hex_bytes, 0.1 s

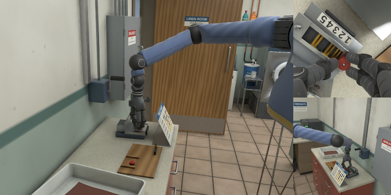R -39 566 1253, 0 100 0, 49 0 -87, 13, tips 0 -18 176, 15 17 177, -15 18 178. Camera 650, 1 30 95, 100 -3 0

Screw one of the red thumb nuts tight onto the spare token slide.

80C8037FF805807A5DFF8800800800800800800800800800
